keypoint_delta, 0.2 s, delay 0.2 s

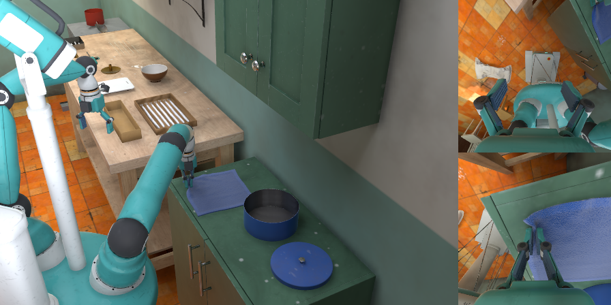R -179 1094 1544, 0 100 0, 97 0 26, 5. L -472 781 1430, 0 100 0, 95 0 -32, 96. Camera 1111, -1 52 85, 100 1 0

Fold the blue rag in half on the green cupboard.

R482494467506499498495499502 L500500500
